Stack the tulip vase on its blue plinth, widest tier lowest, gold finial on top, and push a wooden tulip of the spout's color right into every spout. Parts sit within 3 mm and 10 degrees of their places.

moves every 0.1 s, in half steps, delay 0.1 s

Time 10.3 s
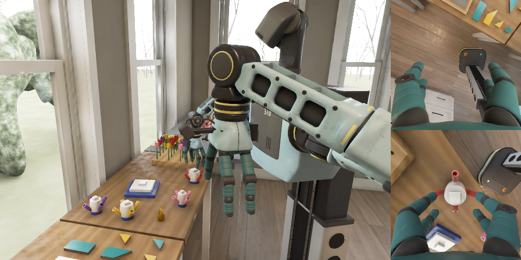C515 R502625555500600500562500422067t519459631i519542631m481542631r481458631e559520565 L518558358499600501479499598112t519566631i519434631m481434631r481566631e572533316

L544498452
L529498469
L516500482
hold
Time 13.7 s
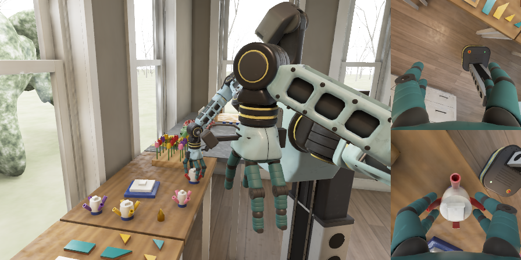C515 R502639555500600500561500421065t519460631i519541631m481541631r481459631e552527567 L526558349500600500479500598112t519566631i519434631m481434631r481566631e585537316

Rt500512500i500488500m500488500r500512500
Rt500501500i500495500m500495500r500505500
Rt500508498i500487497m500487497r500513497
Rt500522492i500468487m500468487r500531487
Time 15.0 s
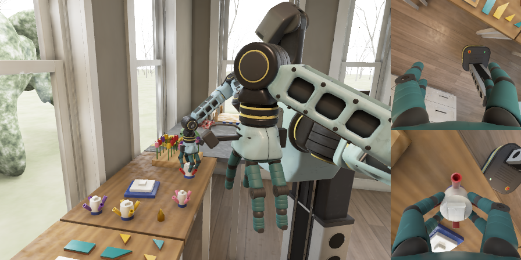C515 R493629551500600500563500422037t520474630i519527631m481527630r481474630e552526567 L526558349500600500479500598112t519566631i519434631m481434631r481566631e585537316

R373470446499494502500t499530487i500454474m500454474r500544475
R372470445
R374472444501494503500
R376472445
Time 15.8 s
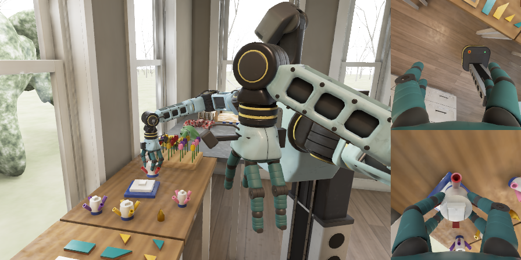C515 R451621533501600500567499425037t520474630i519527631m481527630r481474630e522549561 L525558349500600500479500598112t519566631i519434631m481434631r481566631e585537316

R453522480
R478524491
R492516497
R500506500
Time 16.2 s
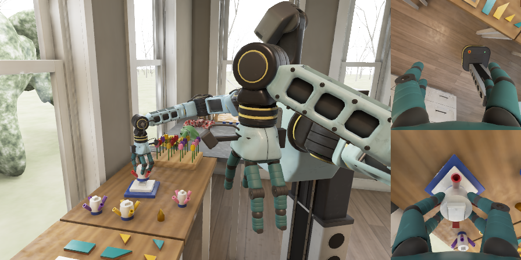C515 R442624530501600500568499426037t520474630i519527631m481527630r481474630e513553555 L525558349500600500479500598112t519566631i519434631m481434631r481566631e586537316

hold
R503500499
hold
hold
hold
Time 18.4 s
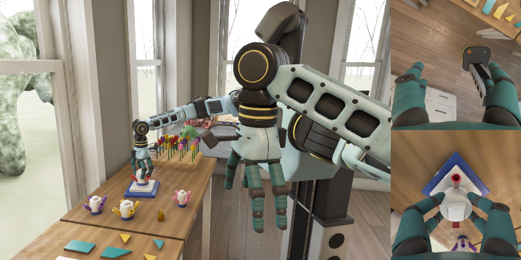C515 R442630530500600499568499427037t520474630i519527630m481527630r481474630e512555554 L526558349500600500479500598112t519566631i519434631m481434631r481566631e586537316

Rt499529488i501454473m501455473r501544475
Ri501454473m501455473r501544475
Ri501454473m502455473r502544475
Ri502454473m502455473r502544474
R503500499t499521492i501465484m501465484r501534485
Rt500506498i500489497m500489497r500511497
Rt500499500i500501500m500501500r500499500
Rt500497500i500503500m500503500r500497500
R502500501t500495500i500505500m500505500r500495500
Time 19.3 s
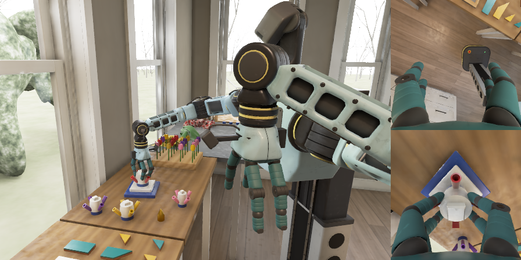C515 R442631530500600499568499427041t520472630i519529630m481528631r481472630e512556554 L526558349500600500479500598112t519566631i519434631m481434631r481566631e586537316

Rt499493501i500507500m500507500r500493500
Rt499493501i500507500m500507500r500493500
Rt499497501i500503501m500504501r500496501
Rr500499501
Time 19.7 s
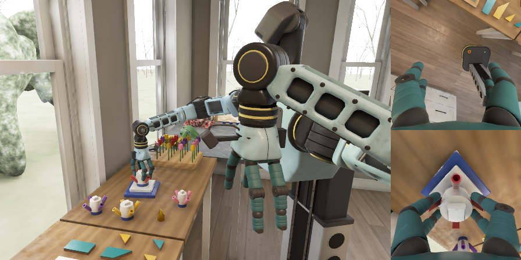C515 R442631530500600499568499427055t519465631i519535631m481535631r481465630e512556554 L526558349500600500479500598112t519566631i519434631m481434631r481566631e586537316

hold
Rm500499500
R501496498
R503494499
R503482499
R502468501
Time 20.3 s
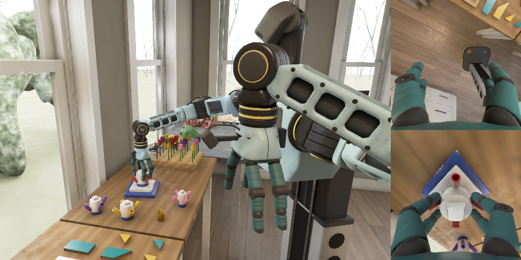C515 R442630530500600499568499427054t519465631i519535631m481535631r481465631e512556554 L526558349500600500479500598112t519566631i519434631m481434631r481566631e586537316

R502446501
R504432500
R521436497
R545452496500504500500
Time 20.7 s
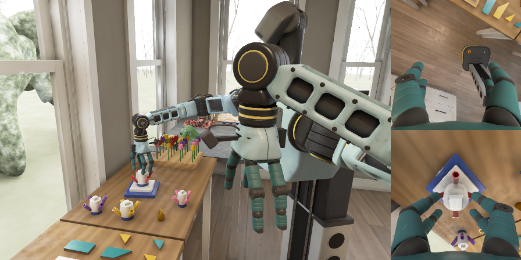C515 R442621530500600499568499427054t519465631i519535631m481535631r481465631e513553555 L526558349500600500479500598112t519566631i519434631m481434631r481566631e586537316

R580466494500510500500
R610476491498516499500
R633482487499520497500
R640490484499522497500
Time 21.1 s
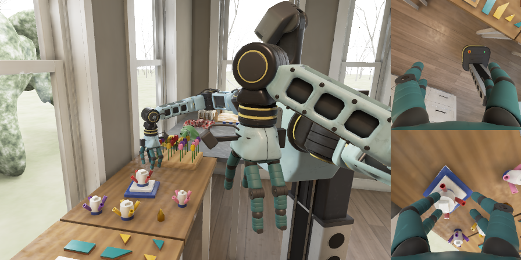C515 R456616529499600499564500423054t519465631i519535631m481535631r481465631e522547561 L525558349500600500479500598112t519566631i519434631m481434631r481566631e586537316

R635500481499522497500
R621510481499522497500
R586522481499518497500
R545532481499516497500
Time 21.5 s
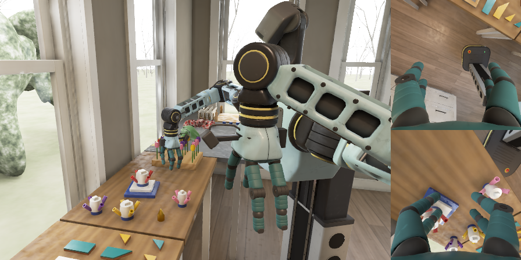C515 R478616526499600500553500415054t519465631i519535631m481535631r481465631e537537567 L526558349500600500479500598112t519566631i519434631m481434631r481566631e585537316

R489544484498514496500
R446550487499516497500
R414550490498518499500
R403546493500518500500
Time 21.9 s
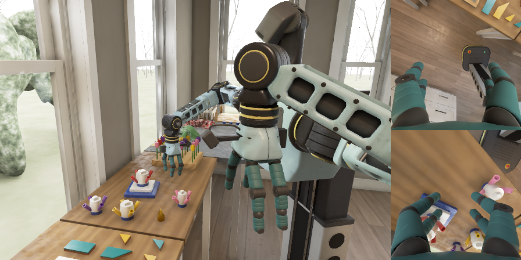C515 R475623523500600499545499411054t519465631i519535631m481535631r481465631e535540566 L526558349500600500479500598112t519566631i519434631m481434631r481566631e585537316

R412536494502514501500
R428528497502510501500
R452518498
R469512500
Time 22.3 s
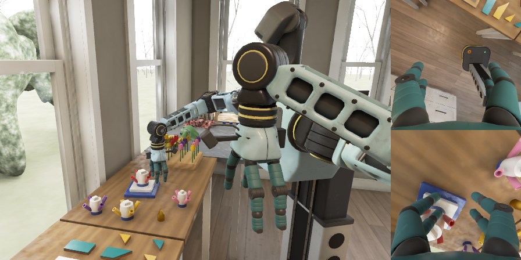C515 R461630523501600499538499407054t519465631i519535631m481535631r481465631e523550561 L525558349500600500479500598112t519566631i519434631m481434631r481566631e586537316

hold
R493502500
R496502500
Rr500498500
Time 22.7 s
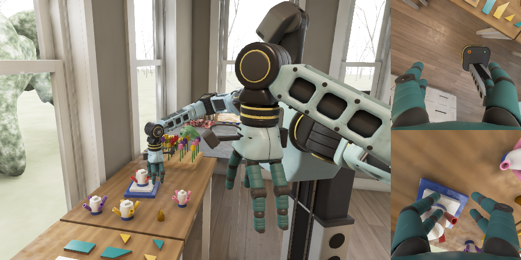C515 R459631523501600500537500407054t519465631i519535631m481535631r481466631e521552560 L526558349500600500479500598112t519566631i519434631m481434631r481566631e586537316

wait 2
Rr500497500
R497496501e494488498 L500494500
R497484501e496476500 L500482500e500484500
R497464501r500497500e497460501 L500464500e498466499
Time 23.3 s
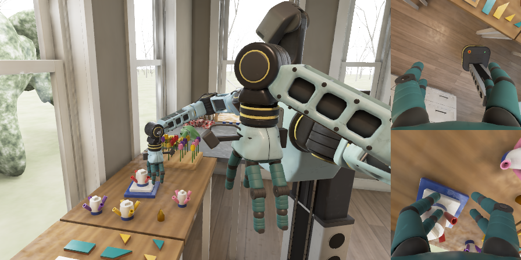C515 R458630522500600500537500407054t519465631i519535631m481535631r481466631e520552560 L526558349500600500479500598112t519566631i519434631m481434631r481566631e585537316

R500446500r500497500e500452500 L502446501e496452500
R502436501e502446501 L504436500e496446500
R503438499e502446501 L504438500e496446500
R502444501r500500501e500448500 L503444499e497448501
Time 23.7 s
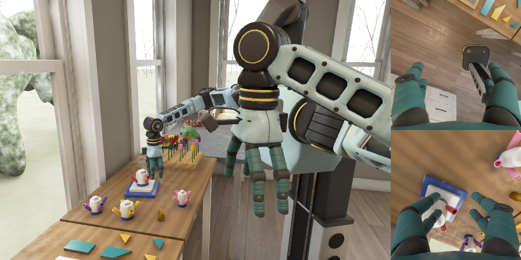C515 R458623522500600500537500407054t519465631i519535631m481535631r481463631e520544560 L526550349500600500479500598112t519566631i519434631m481434631r481566631e585530316

R502450501r500501500e500450500 L502450501e498448499
R502456501r500502500e498452499 L502458501e503450499
R503470499e498462499 L502472501e506460502
hold
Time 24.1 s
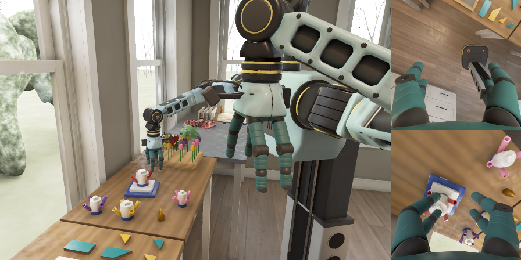C515 R458614522500600500538499407054t519465631i519535631m481535631r481464631e520535560 L526541349500600500479500598112t519566631i519434631m481434631r481566631e585521316

hold
L503498499
hold
hold
hold
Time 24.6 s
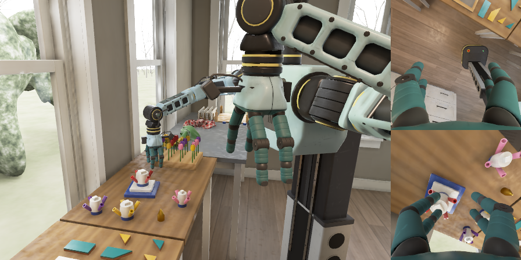C515 R458612522501600500537499407054t519465631i519535631m481535631r481464631e520533559 L526539349500600500479500598112t519566631i519434631m481434631r481566631e586518316

B501500505
B502498518
B504497535
B507496551
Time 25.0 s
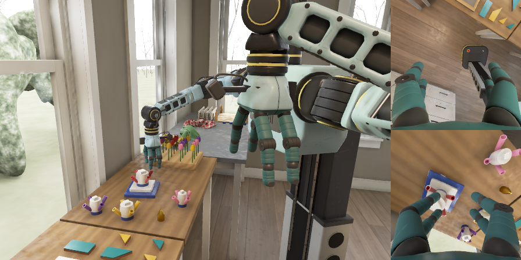C515 R455612519500600500540499409054t519465631i519535631m481535631r481464631e517533558 L528539347500600500476500597112t519566631i519434631m481434631r481566631e588518316

B509495563
B509494569
B509495569
B508495563
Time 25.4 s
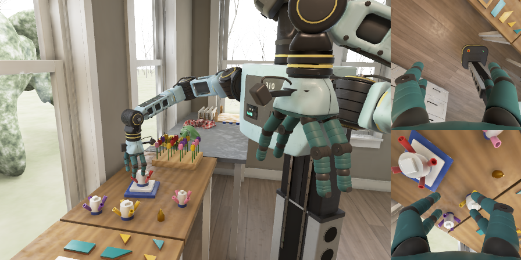C515 R440612496501600500556499417054t519465631i519535631m481535631r481464631e496533547 L542539341500600500459500591112t519566631i519434631m481434631r481566631e605518320

B507496553
B505497538
B503499520
hold
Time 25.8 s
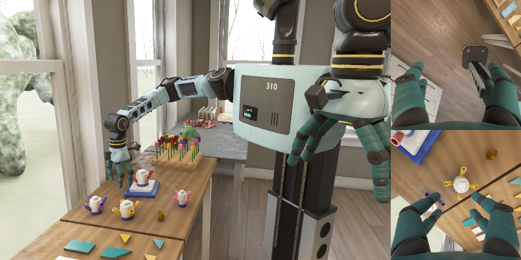C515 R431612477501600500567500426054t519465631i519535631m481535631r481464631e478533534 L554539337500600500447500585112t519566631i519434631m481434631r481566631e621518327

hold
R507508500500502500500 B500500500
R514520497500506500500
R520544494500512500500
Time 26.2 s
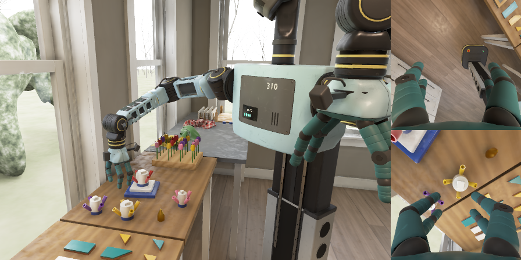C515 R432613477501600500567499426054t519465631i519535631m481535631r481464631e477533533 L555539337500600500447500585112t519566631i519434631m481434631r481566631e622518327

R524558492499518502500
R524560492499518502500
R521548492501514503500
R515530495
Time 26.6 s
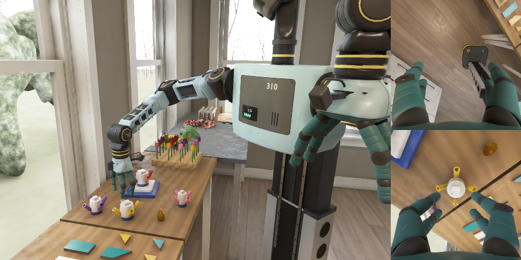C515 R435622475500600500559500420054t519465631i519535631m481535631r481464631e476535532 L555539337500600500447500585112t519566631i519434631m481434631r481566631e622518327

R507514497500504500500
hold
hold
hold
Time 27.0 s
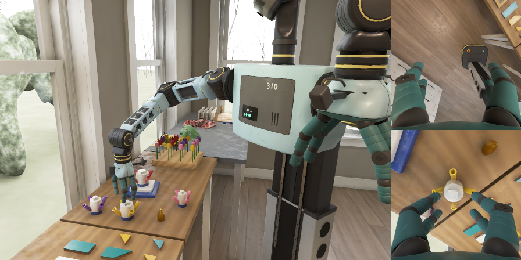C515 R436625474500600500557500418054t519465631i519535631m481535631r481464631e476537531 L555539337500600500447500585112t519566631i519434631m481434631r481566631e622518327

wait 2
R505512508
R506526513
R505546515
R504558509
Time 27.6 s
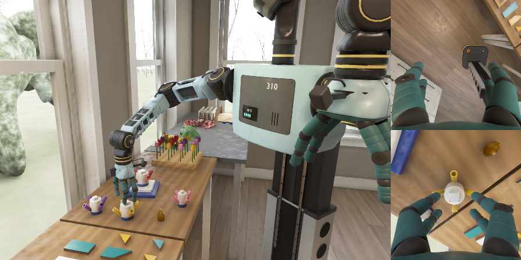C515 R437628476500600500557500418054t519465631i519535631m481535631r481464631e476537531 L555539337500600500447500585112t519566631i519434631m481434631r481566631e622518327

R504560505
R503550502501500503500
R502532501
R502518501
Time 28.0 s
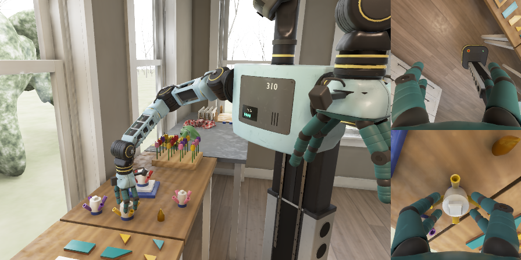C515 R437637477500600500557500418054t519465631i519535631m481535631r481464631e476541529 L555539337500600500447500585112t519566631i519434631m481434631r481566631e622518327

hold
hold
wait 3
Rt500512500i500488500m500488500r500512500
hold
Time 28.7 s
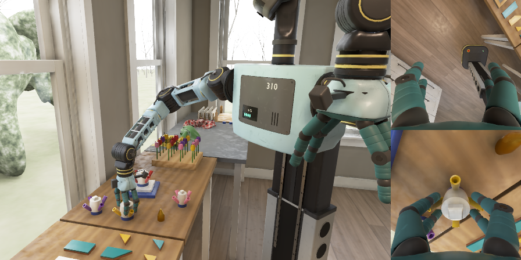C515 R437639477499600500557501418054t519465631i519535631m481535631r481464631e476543528 L555539337500600500447500585112t519566631i519434631m481434631r481566631e622518327

Rt500512500i500488500m500488500r500512500
Rt500503500i500494499m500495499r500505499
Rt500512496i500480493m500480493r500519494
Rt500523490i500464483m500465483r500534484
Rt500529486i500458475m500458476r500542476
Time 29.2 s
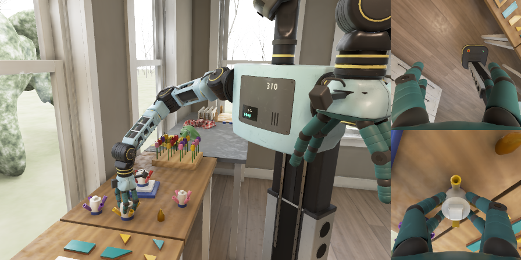C515 R437639477499600500557501418032t519476631i519524631m481524631r481476631e476542528 L555539337500600500447500585112t519566631i519434631m481434631r481566631e622518327

Rr500540477
R502490501t499526488
R502476501
R501456513500502500500
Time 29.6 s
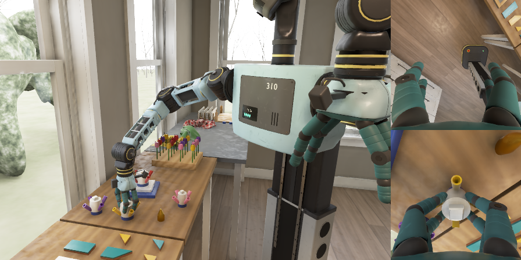C515 R437639477499600500557501418029t519478630i519523631m481524630r481477630e476542528 L555539337500600500447500585112t519566631i519434631m481434631r481566631e622518327

R504436531500510500500
R506422561500520500500t499527487i500457474m500457475r500541476
R511420592498532499500t499529485i500455470m500455471r500543472
R514424613498542499500
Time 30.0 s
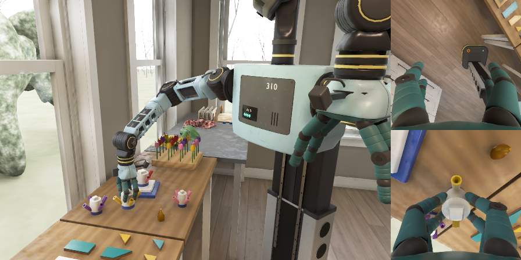C515 R437628483499600500551501414029t519478630i519523631m481523630r481477630e478536533 L555539337500600500447500585112t519566631i519434631m481434631r481566631e622518327

R515428623498546499500
R514430625501548498500i500455471r500543473
R514430625501548498500
R513434622501548498500
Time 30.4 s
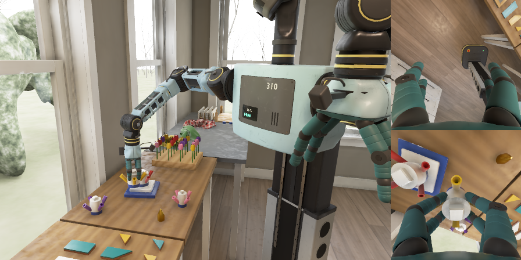C515 R439616503499600500527500404029t519478630i519523631m481523630r481477630e488522544 L555539337500600500447500585112t519566631i519434631m481434631r481566631e622518327

R513440617501544498500e563444528
R514460606501538498500
R509484586500528500500
R509508560500518500500
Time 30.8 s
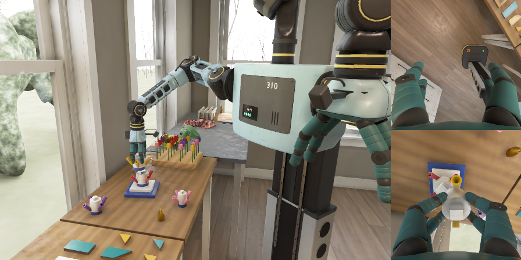C515 R441607523500600500502500400029t519478630i519523631m481523630r481477630e499511549 L555539337500600500447500585112t519566631i519434631m481434631r481566631e622518327

R505520534
R503522514
R502514504
R502506501
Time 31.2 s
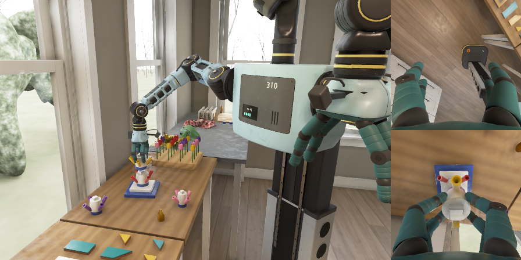C515 R442610529500600500496500400029t519478630i519523631m481523630r481477630e500510550 L555539337500600500447500585112t519566631i519434631m481434631r481566631e622518327

hold
hold
R503498499
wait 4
R504498505
R506500509499498502500
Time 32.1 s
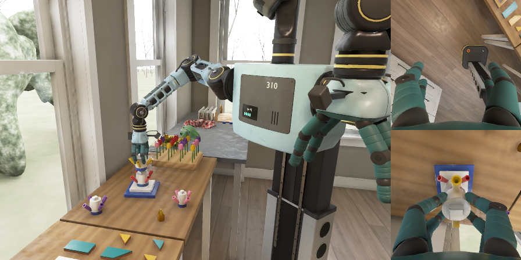C515 R442611529500600500496500400029t519478630i519523631m481523630r481477630e500511550 L555539337500600500447500585112t519566631i519434631m481434631r481566631e622518327

R507502511498498503500
R505506508
R505508503
R503510502
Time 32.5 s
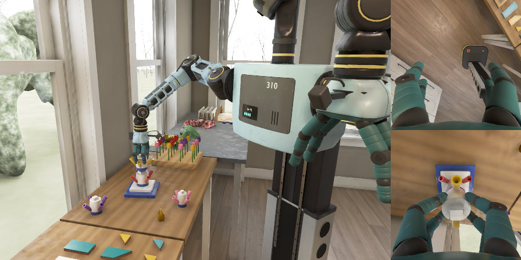C515 R442611530499600499497499400029t519478630i519523631m481523630r481477630e501510550 L555539337500600500447500585112t519566631i519434631m481434631r481566631e622517327

R503510499
R503510499
R503510499
R503510499
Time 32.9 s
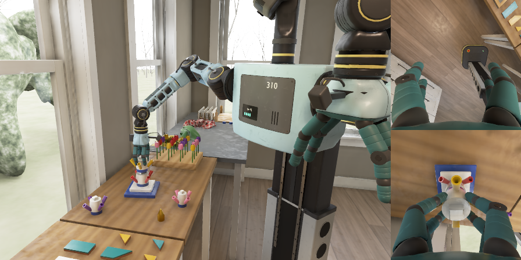C515 R442614530498600499497499400029t519478630i519523631m481523630r481477630e500511550 L555539337500600500447500585112t519566631i519434631m481434631r481566631e622518327

R503510499
R503510499
R503508499
hold
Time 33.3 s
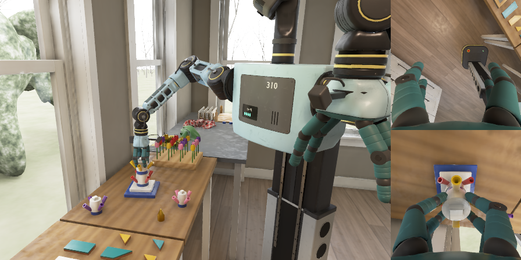C515 R442616530498600499497499400029t519478630i519523631m481523630r481477630e499512549 L555539337500600500447500585112t519566631i519434631m481434631r481566631e622518327

hold
hold
R502498501t499528486i501455470m501455471r501543473
hold
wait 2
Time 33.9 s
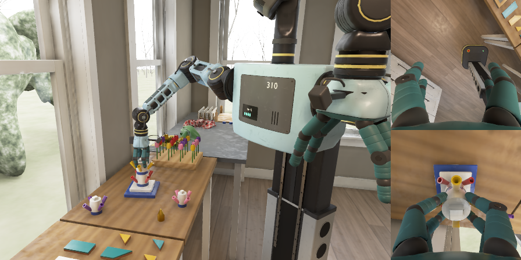C515 R442616530498600499497499400030t519478630i519524631m481524631r481477630e499512549 L555539337500600500447500585112t519566631i519434631m481434631r481566631e622518327

Rt499526489i501458475m501458475r501540477
R503500499t499512496i501479492m501479492r501520493
Rt500499500i500501500m500501500r500499500
R503502499t500498500i500503500m500503500r500497500
Rt500496500i500504500m500504500r500496500
Ri500504500m500504500r500497500
Rr500498500
hold
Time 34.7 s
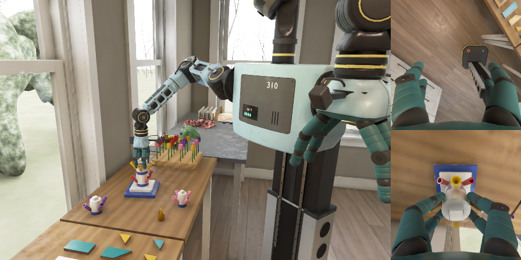C515 R442617530498600499497499400038t519474630i519528631m481528631r481473630e498512549 L555539337500600500447500585112t519566631i519434631m481434631r481566631e622518327

Rt500499500r500498500
Rt500498501i500501500m500501500
Rt499497501
R502496501i500501500r500498500
hold
R502488501
R503476499
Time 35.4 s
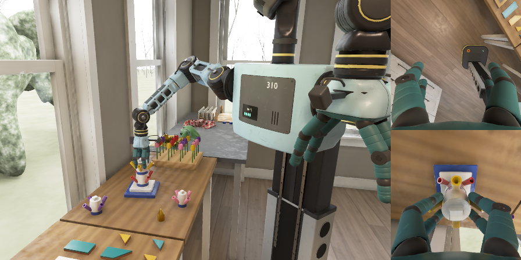C515 R442616530498600499497499400044t518470631i519530631m481530631r481470630e499512549 L555539337500600500447500585112t519566631i519434631m481434631r481566631e622517327

R503450499
R501426498
R495426490500496500500
R482444477500492500500
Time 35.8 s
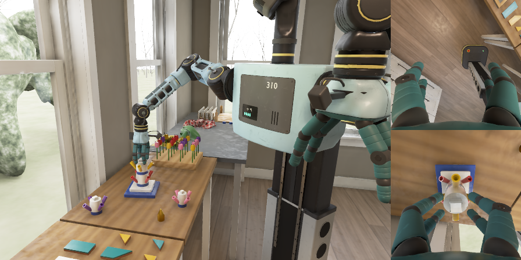C515 R442609530498600499497499400044t518470631i519530631m481530631r481470630e502509550 L555539337500600500447500585112t519566631i519434631m481434631r481566631e622517327

R466476457498482499500
R450504440501470498500t500499500
R441524429501460498500
R438536423502454501500
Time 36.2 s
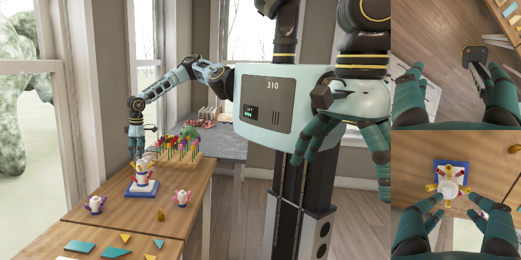C515 R437603524499600499506499400044t518470631i519530631m481530631r481470630e499510549 L555539337500600500447500585112t519566631i519434631m481434631r481566631e622518327

R437540420500452500500
R439542421501452503500
R439542421502452501500
R438542423501452503500
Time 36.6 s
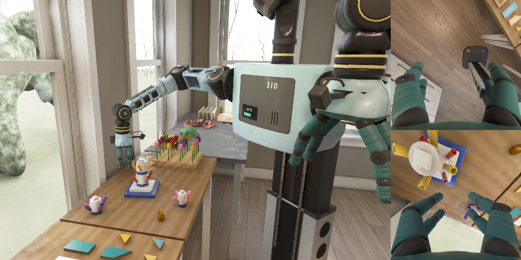C515 R426610511500600499533499406045t518469631i519530631m481530631r481470630e487522543 L555539337500600500447500585112t519566631i519434631m481434631r481566631e623518327

R437540420501452503500
R439540421501452503500
R441536425502454501500e446552421
R445534430502458501500
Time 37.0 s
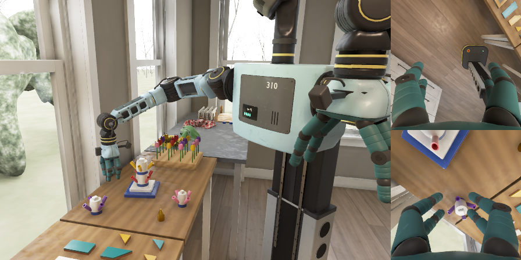C515 R415617497500600499559499419045t518469631i519530631m481530631r481470630e477534533 L555539337500600500447500585112t519566631i519434631m481434631r481566631e623518327

R451528439501468503500
R459526448501478503500
R471520463501488503500
R481516478501494503500
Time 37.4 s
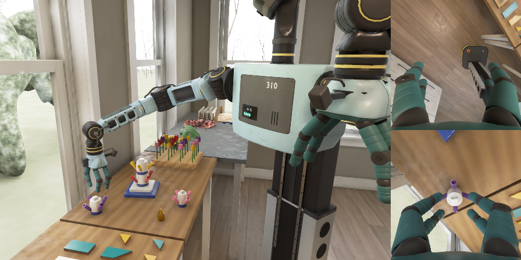C515 R406623486501600500574499433045t518469631i519530631m481530631r481470630e470541519 L555539337500600500447500585112t519566631i519434631m481434631r481566631e623517327

hold
R497504498
hold
hold
